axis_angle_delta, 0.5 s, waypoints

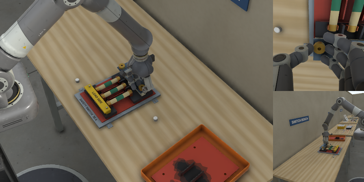R 608 7 952, 0 0 -100, -15 99 0, 24, tips 0 -23 175, 30 19 177, 0 25 178, -30 17 176. Base. Camera 136 -1093 2293, 25 61 -75, 91 -42 -4

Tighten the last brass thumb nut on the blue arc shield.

position: -0.2 0.1 0.0; rotation: 0.00 0.00 -1.00 67.4; gripper: 0.9; thumb: 0.0 0.6 -0.3; index: 0.0 -0.1 0.0; middle: 0.0 -0.9 -0.2; ring: 0.0 -0.1 0.0
base: 0.0 0.0 0.0
